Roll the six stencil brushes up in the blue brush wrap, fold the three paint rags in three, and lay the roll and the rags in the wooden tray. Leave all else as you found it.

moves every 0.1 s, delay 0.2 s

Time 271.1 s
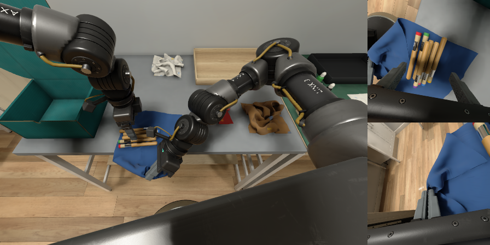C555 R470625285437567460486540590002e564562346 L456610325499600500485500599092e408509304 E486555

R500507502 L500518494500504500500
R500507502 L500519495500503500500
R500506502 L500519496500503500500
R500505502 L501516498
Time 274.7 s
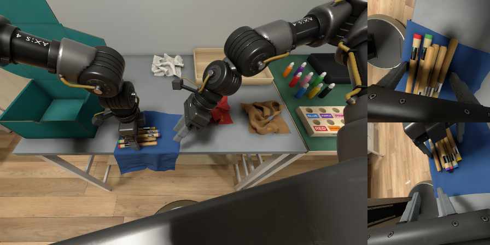C555 R494602314446580475497528596036e591528341 L456624323499600500491500600092e408519309 E486555

R504495505
hold
hold
hold
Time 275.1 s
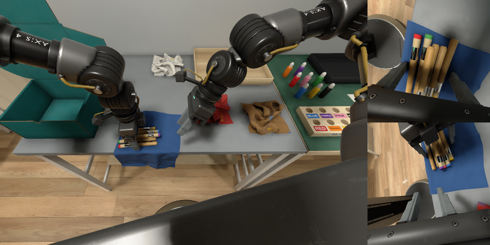C555 R496600316447582477498526597036e592526339 L456624323499600500491500600092e408519309 E486555

hold
hold
R499501502502498500497
R499502504504495499500
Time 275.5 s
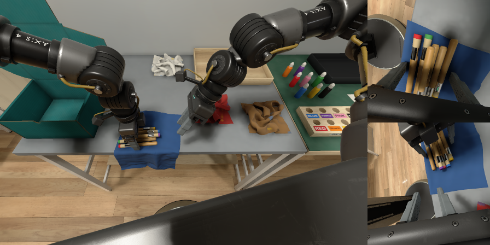C555 R496600316447582477498526597036e592526339 L456624323499600500491500600092e408519309 E486555

R499502507507491499500e491493501
R498502509508489498500e489490502
R498503510509486498500e486490502
R498504512510485498500
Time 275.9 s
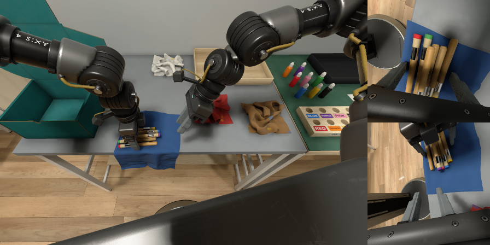C555 R496601319451584478488518598033e589524340 L456624323499600500491500600092e408519309 E486555

R498504513511484497500
R498504513511484497500
R498504512511483497500
R498504513510483497500
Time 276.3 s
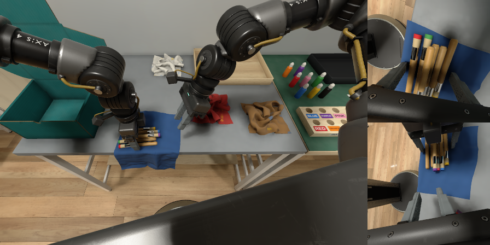C555 R495602324458589481468505594033e583521341 L456624323499600500491500600092e409519309 E486555

R498504513510483497500
R498504513509483497500
R498504513509483496500
R497504513509483496500e478489499
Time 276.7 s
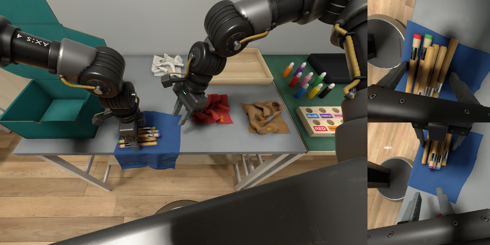C555 R494604329466593484446495584033e576518341 L456624323499600500491500600092e409519309 E486555

R497507513509482496500
R498509513508482496500
R499510513508482495500
R498510513507483495500
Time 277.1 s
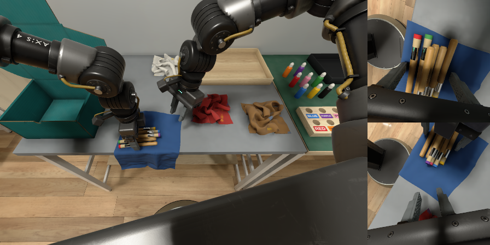C555 R493607334475596488426489567033e568515341 L456624323499600500491500600092e409519309 E486555

R498510513507483495500
R498511512506484496500
R498510512506484496500
R498510511505485496500
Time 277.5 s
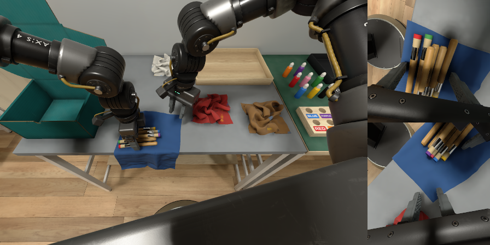C555 R492611339484598492412489547033e559514341 L456624323499600500491500600092e409519309 E486555

R498508510504486496500
R499508509504487496500e481498497
R499507509504488496500
R499507509503489496500
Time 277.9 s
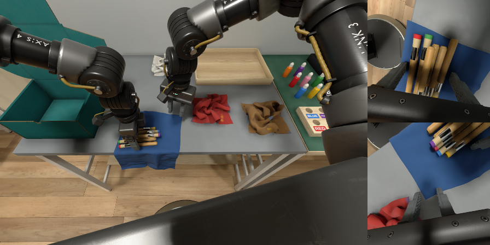C555 R492615344491599495404492527033e552514341 L456624323499600500491500600092e409519309 E486555

R498506508502490496500
R499507507502490497500
R499507506502491497500
R499509505502493497500 L500501500
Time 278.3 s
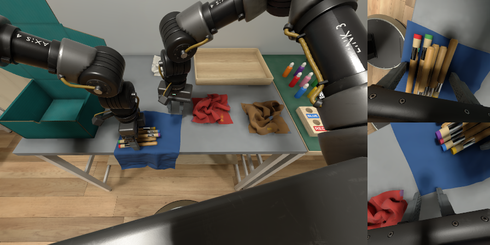C555 R491617347497600498401497512033e546514340 L456624323499600500491500600092e409519309 E486555

R499511504502495498500 L500502500
R500514503501497499500
R500514501 L500502500
R500512500500499500500 L500502500
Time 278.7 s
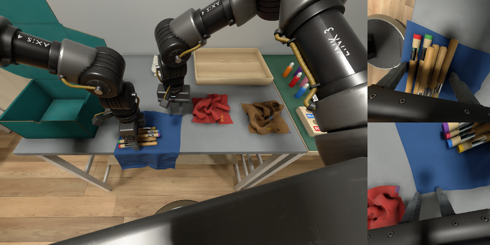C555 R491622349500600500400500504033e542517340 L456625323499600500491500600092e409519309 E486555

R500509500
R500507500 L500501499
hold
hold
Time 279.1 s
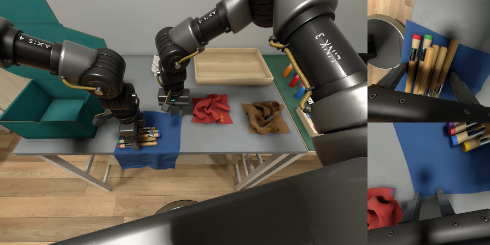C555 R491626349500600500400500504033e541520341 L456625323499600500491500600092e409520309 E486555

hold
R500502500500500500497 L500500501500500500497
L500500501500500500496
L500500501500500500508
R500502500500500500497 L500500500500500500497
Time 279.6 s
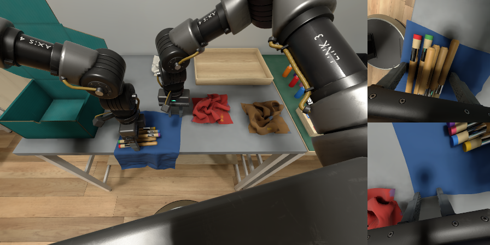C555 R491626349500600500400500504030e541520341 L456626323499600500491500600088e409520309 E486555

hold
R500502499500500500497
L500500501500500500497
R500502499500500500497
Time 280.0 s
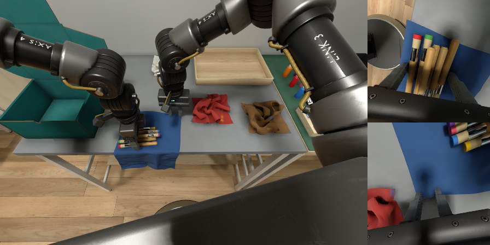C555 R491626349500600500400500503024e541520341 L456626323499600500491500600085e409520309 E486555

L500500500500500500497
R500502500499500500497
L500500500500500500497
R500502500500500500497
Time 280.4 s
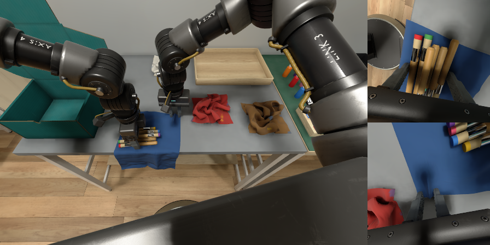C555 R491626349500600500400500503019e541520341 L456626323499600500491500600080e409520309 E486555

hold
R500502500500501500497 L500500500500500500497
hold
R500502500500500500497
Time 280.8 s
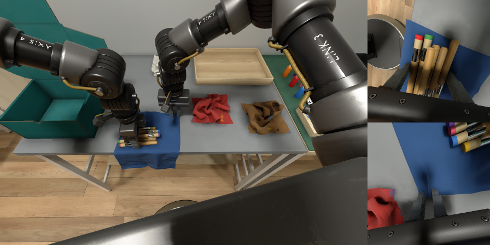C555 R491626349500600500400500504013e541520341 L456626323499600500491500600074e409520309 E486555

hold
R501502500500500500497
hold
R501502500500500500497
